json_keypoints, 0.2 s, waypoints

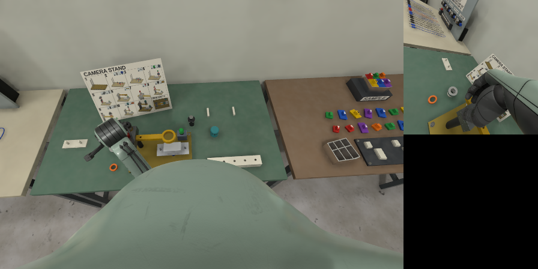R 467 332 241, 0 0 -100, 81 59 0, 23, tips 22 36 148, 30 78 150, 9 79 150, -13 48 80. Base. Camera 94 -1 942, 49 -3 -87, -6 -100 0
{"arm": {"points": [467.3, 332.9, 361.4, 450.0, 319.6, 241.5, 484.9, 345.1, 241.4], "thumb": [22.5, 35.9, 148.2], "index": [30.3, 77.7, 150.4], "middle": [8.6, 78.7, 149.6], "ring": [-13.5, 48.5, 79.7]}, "base": [0.0, 0.0, 0.000]}

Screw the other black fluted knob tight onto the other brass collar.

{"arm": {"points": [462.6, 316.9, 361.3, 444.9, 304.0, 241.3, 480.0, 329.8, 241.3], "thumb": [20.5, 34.9, 148.2], "index": [30.8, 77.1, 149.8], "middle": [8.6, 78.1, 149.4], "ring": [-13.4, 48.5, 79.0]}}
